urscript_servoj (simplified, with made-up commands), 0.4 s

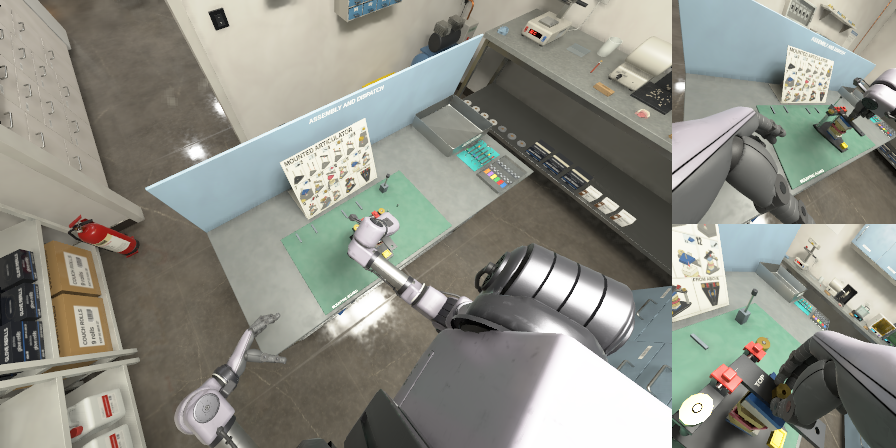R joints -15 4 103 -35 -92 97, 297 -406 162, 1 -3 -100, -10 -99 3, 16, tips 14 31 124, 22 61 125, 5 63 125, -12 43 56, -28 40 51. L joints -14 6 120 60 -90 8, 298 93 244, -50 -67 -55, -86 47 21, 96, tips 15 12 123, 26 -105 124, 5 -106 125, -16 -106 122, -40 -102 103. Torso joints 752. Base. Head -48 66. Camera 200 -44 962, 27 -30 -91, -74 -67 0
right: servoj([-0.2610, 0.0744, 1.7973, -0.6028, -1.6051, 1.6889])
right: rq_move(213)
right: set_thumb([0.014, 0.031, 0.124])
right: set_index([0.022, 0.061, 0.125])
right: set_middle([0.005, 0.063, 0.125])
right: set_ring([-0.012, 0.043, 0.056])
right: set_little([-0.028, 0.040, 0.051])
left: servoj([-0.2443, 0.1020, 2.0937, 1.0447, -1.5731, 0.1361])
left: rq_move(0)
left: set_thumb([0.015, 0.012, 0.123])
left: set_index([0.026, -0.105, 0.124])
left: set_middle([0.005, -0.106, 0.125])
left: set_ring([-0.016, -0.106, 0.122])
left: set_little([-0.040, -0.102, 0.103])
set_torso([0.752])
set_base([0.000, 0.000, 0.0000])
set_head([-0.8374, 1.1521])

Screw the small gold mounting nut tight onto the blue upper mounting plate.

right: servoj([-0.1518, 0.0768, 1.7029, -0.5613, -1.8167, 1.9166])
right: rq_move(252)
right: set_thumb([0.018, 0.047, 0.119])
right: set_index([0.021, 0.055, 0.123])
right: set_middle([0.005, 0.054, 0.121])
right: set_little([-0.027, 0.039, 0.051])
left: servoj([-0.2443, 0.1031, 2.0935, 1.0466, -1.5729, 0.1366])
